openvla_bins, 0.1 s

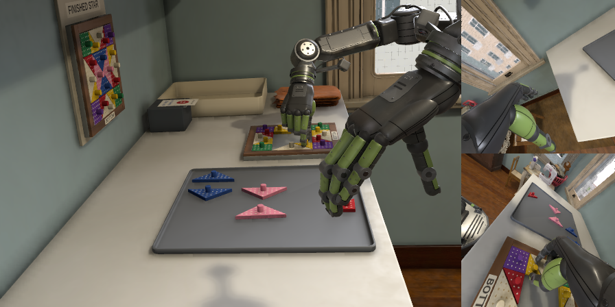R 187 -36 1348, 8 94 33, -31 34 -89, 15, tips 15 26 125, 15 67 125, 6 45 70, -10 40 63, -22 40 56. L 168 43 600, 8 94 33, 99 -11 8, 96, tips 15 12 123, 21 -106 124, 4 -106 125, -13 -107 122, -28 -104 102. Base. Camera 1223, -8 -94 -33

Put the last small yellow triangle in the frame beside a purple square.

128 128 128 128 128 128 42 128 128 128 128 128 128 128 127 129 128 128 128 128 128 128 128 128 128 128 128 128 255 128 128 128 128 128 128 128 128 128 128 128 128 128 128 128 128 128 128
